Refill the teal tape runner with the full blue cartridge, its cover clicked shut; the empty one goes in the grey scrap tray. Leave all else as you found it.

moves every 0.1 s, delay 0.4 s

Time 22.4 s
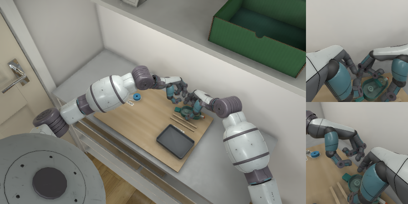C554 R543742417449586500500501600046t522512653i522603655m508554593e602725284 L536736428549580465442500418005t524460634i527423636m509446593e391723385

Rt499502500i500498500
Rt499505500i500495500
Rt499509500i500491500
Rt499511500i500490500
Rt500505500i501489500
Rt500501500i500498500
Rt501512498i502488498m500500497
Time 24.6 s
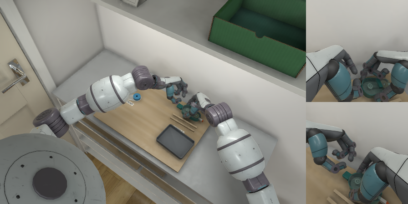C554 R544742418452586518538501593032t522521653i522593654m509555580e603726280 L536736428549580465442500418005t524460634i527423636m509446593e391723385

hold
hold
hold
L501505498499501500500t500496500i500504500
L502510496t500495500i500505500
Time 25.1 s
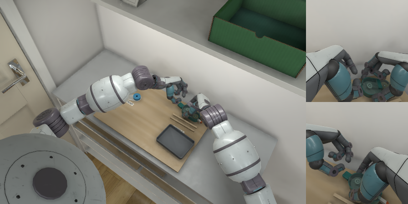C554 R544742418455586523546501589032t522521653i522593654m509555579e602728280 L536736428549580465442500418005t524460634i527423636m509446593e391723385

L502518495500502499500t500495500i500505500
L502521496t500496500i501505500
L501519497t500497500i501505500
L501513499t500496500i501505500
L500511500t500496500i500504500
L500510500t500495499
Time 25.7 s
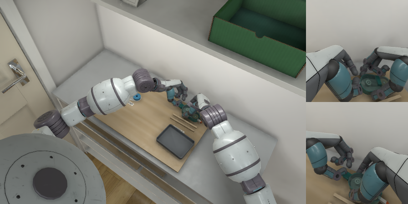C554 R544742418455586523546501589032t522521653i522593654m509555579e602728280 L537743426549579464440500420000t524454634i527430636m509446593e391727383

R500500500 L500512500t500497498i501504498m500500499
L501516500t500491495i502510494m500500496
L501520499t500486492i503515491
L501522499t500484492i503516491m500500496
L501522499t500485493m500500496
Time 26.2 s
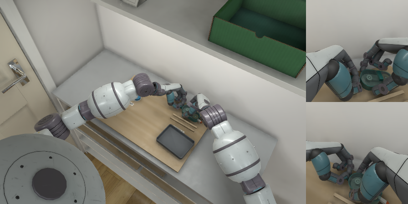C554 R544742418455586523546500589032t521522653i522593654m509555579e602728280 L537746426549579464440501420000t526450633i528434636m509446593e391729382

Li503515492m500500496
Lm500500496
hold
Lm500500496
R501499501501499502500
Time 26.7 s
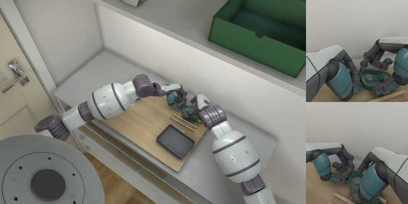C554 R544742418455586523546500589031t521522653i522593654m509555579e602728280 L537747426550579465440502420000t527449631i528435634m509446586e391730381

R502497500502499503500 Lm500500496
R503497499504500504500
R503497499505500505500 Lm500499498
R503497500504500505500
R503496501503500504500
R502496502
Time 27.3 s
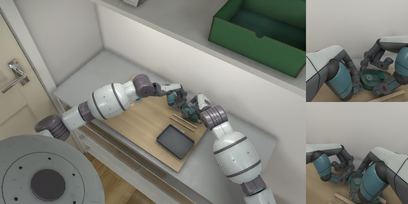C554 R544741418453585525546499589031t521522653i522593654m509555579e602728277 L537747426550579465440502420000t527449631i528435634m509446580e391730381

R501496502
hold
hold
hold
hold
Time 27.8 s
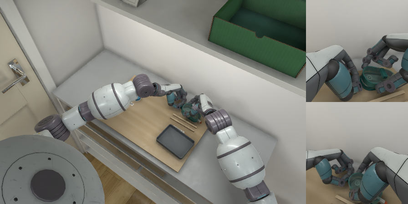C554 R544738417448580530546496589032t521522653i522593654m509555579e603728274 L537747426550579465440502420000t527449631i528435634m509445579e391730381

hold
R502504504
R502505505
Rt504531493m500501499
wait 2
R502494502 L500515499t500486493i503514492e499501499
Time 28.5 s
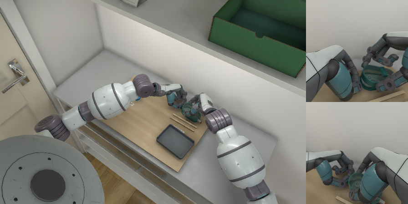C554 R544737417448580530546496589032t521522653i522593654m509555579e603728274 L537747426550579465440502420000t527449631i528435634m509445579e391730381

R504486502 L501507499t499495497i501506496m500500503
R514477499499500499500 L503491497499501502500t498509501i499490500m500500507
R524473494498500498500 L507477493501501503500t498518502i498484501m500501513
R534471489497501498500 L517476481505502506500t499515502i498483502
R538474486497501498500 L525490470508503510500t499512502i498488502
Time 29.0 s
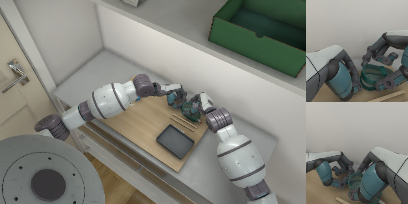C554 R545735418448580530546496589032t522522653i522593654m509556578e603727275 L537747426549580464440501420000t527449631i528435634m509445579e391729382

R541477487497501497500e514472485 L529499466510503512500m500500502e529482508
R540479488496501497500e513473486 L527502470509503511500e529483507
R537479490497501498500 L519507478507502508500e522490503
R531482491497500498500 L511513486504501505500
R523487493498500498500 L505514494
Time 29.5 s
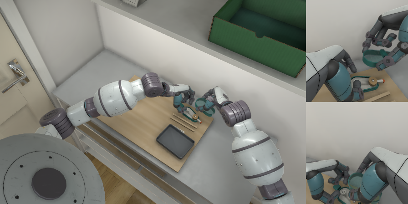C554 R562721412452583527547499588032t522522653i522593654m509556578e610714270 L546740415537588471437500422016t524467633i525416635m509446592e400722386

R514492495 L502512498500501501500
R507496498 L500507500
hold
hold
hold
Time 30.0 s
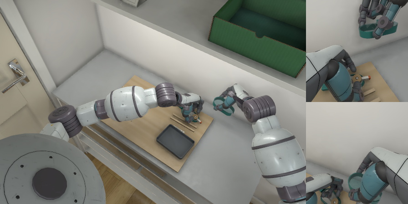C554 R577713408454586524548501588032t522522653i522593654m509556578e614706265 L552746409528593476435500424017t524468633i525415635m509446593e407720386

hold
hold
R499499499
R499499498
R499499498
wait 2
Rt502531493
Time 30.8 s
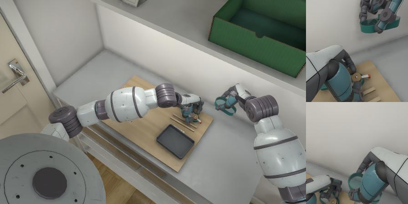C554 R577712407455586524548501588032t522522653i522593654m509556578e614705264 L552746409528593476435500424017t524468633i525415635m509446593e407720386

L500500500t500497500i500503500
L500499500t500495500i501505500
Li501505500
L500499500i501505500
Li500505500
Lt500499500i500505500
Lt500501499i500501499
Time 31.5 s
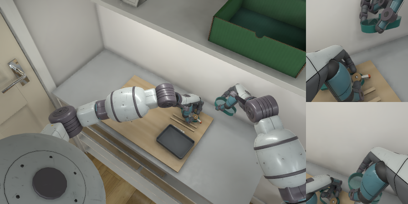C554 R577712407455586524548501588032t522522653i522593654m509556578e614705264 L552746409528593476435500424011t524464633i526419635m509446593e407720386

Lt501499498i501502498m500500498
Lm500500496
Lt500496499i500503499
Li500504499m500500496
Lt500496499m500500496
Lt501495498i501505498m500500496
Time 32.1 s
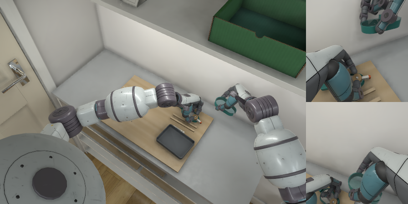C554 R577712407455586524548501588032t522522653i522593654m509556578e614705264 L552746409528593476435500424009t524464633i527423635m509446592e407720386

Lt501494498i501506498m500500497
Lt500493498
L500498500i501507498
L500495500t500492497i501508497
Rt501531493 L500489500t501491496i502509496
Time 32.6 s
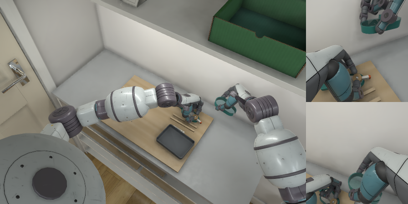C554 R577712407455586524548501588032t522522653i522593654m509556578e614705264 L552746409528593476435500424009t524464633i526423635m509446585e407720386

L500483500
L498477497t501489496i502510495
L495473492500501501500e498486506
L490476483499502501500i501511495m500499498e492487506
L482486471498504502500t501488495
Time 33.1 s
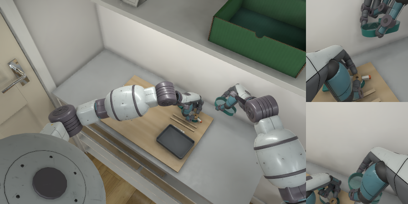C554 R577712407455586524548501588032t522522653i522593654m509556578e614705264 L552741409528593476435500424009t524464633i527424636m509446584e408718387

L476496462497506503500t501487495i502512495
L473499458496506503500i502513494m500500499
L473500457496506503500e480503499
L473501457496507504500t502486494i503514493m500500498e481501500
L475502460497507504500e483502499
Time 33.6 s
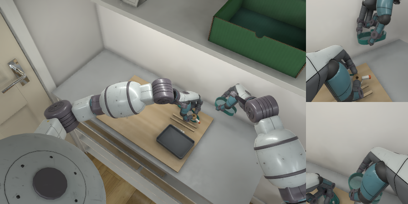C554 R577712407454586524548501588032t521522653i522593654m509556578e614705264 L544732397525593473431497427009t524464634i526424636m509445582e402715388

L478505464497506503500t502484493i503515492e486505498
L484508473497504502500
L491512485
L496511494498501501500m500499499
L499507499499501501500
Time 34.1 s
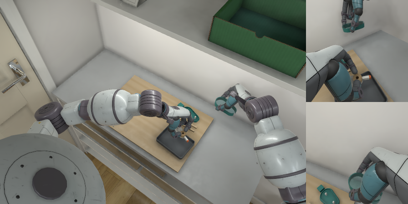C554 R577712407454586524548501588032t521522653i522593654m509556578e614705264 L531733375517593467424490435009t524464634i527424636m509445580e392717388

L500502500
hold
hold
L501500502502500498500
L501500503504500494500
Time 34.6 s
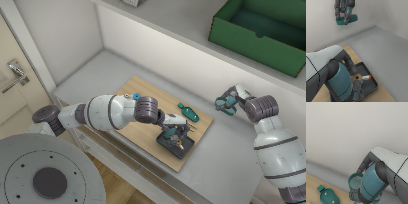C554 R577712407455586524548501588032t521522653i522593654m509556578e614705264 L528737371515592464423488437009t524464634i526424636m509444579e390720387

L502500504506500490500
L502502506508500489500
L501511504506500492500
L500521502503500495500
L501521500
L501515500e496506496
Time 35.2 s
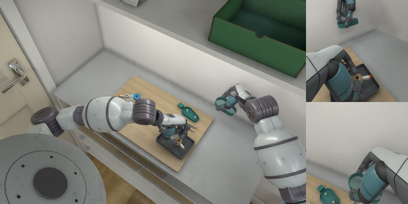C554 R577712407455586524548501588032t521522653i522593654m509556578e614705264 L529737373524593470422500437009t524464634i526424636m509444579e386724384

L500507500
hold
hold
hold
Lt501488495i502512494
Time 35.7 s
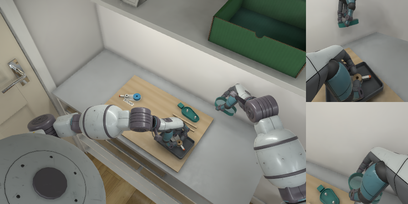C554 R577712407455586524548501588032t521522653i522593654m509556578e614705264 L530745374529592474422507437009t524464634i526424636m509444579e382729381

Lt501496498i501504498
Lt500501500i500499500
hold
Lt500502500
Li500498500
Lt500504500i500496500
Lt500505500i499493500m500501504
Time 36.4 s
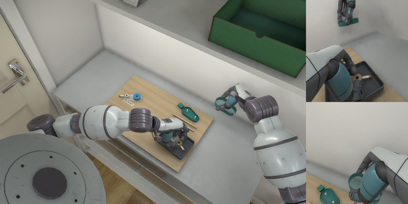C554 R577712407455586524548501588032t521522653i522593654m509556578e614705264 L530745374529592474423507437010t524464634i526424636m509444579e382729381

Li499495499m500500507
Lt500501500m500500507
L500499500m500500507
L500492500m500501506
L499485502t500499500m500501505
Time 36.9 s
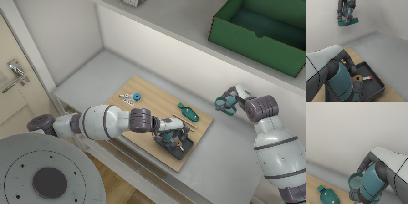C554 R577712407455586524548501588032t521522653i522593654m509556578e614705264 L530745374529592474423507437017t524469634i526418636m509445581e382729381

L494479510499503500500t500498500
Rt504531493 L486479520498508500500m500500502
L477486532496513501500
L471495541495516501500
L469499546494517500500
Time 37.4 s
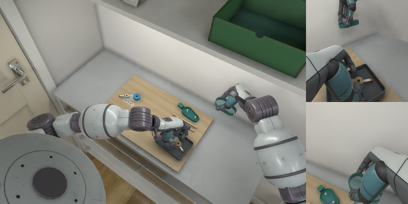C554 R577712407455586524548501588032t521522653i522593654m509556578e614705264 L529741374529592474422507438017t524469634i525416635m509445592e382726383

L470500546494517500500
L470500545495517500500
L470500544495517500500
L469501545495517501500
L470501544495517501500
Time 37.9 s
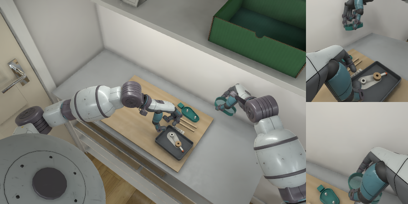C554 R577712407455586524548501588032t523522653i522593654m509556578e614705264 L516736393520590461409503459016t524467634i525416635m509445593e372718385

Rt502531493 L470501544495517501500e521485510
L470501544495518501500
L471500544495518501500
L471502543496517502500
L474505539497515502500
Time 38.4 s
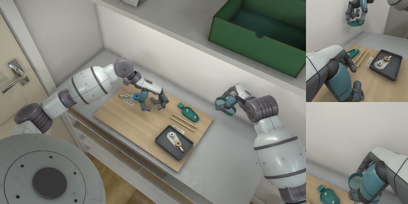C554 R577712407455586524548501588032t523522653i522593654m509556578e614705264 L499736416506586448401500489016t524467634i525416635m509445593e377714387

L478508532497513502500
L487511519498509502500
L495513508
L498510502
hold
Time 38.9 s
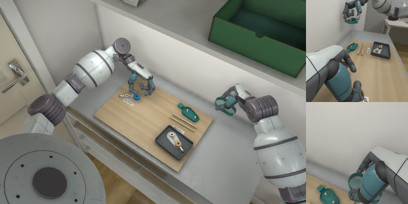C554 R577712407455586524548501588032t522522653i522593654m509556578e614705264 L483737438490581442402501518016t524467634i525416635m509445593e396704392

L500500500501501501500
hold
hold
L500503498t500502500i500498500
L500506497t500506500i500495500
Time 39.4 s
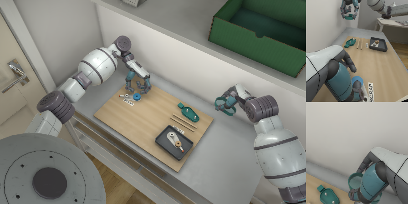C554 R577712407455586524548501588032t522522653i522593654m509556578e614705264 L480741441486580441403500524016t524467634i525416635m509445593e401703392

L499510497t500507500i499493500
Rt501531493 L499512497i499495500
L499512498e497503499
L500508499
L500504500
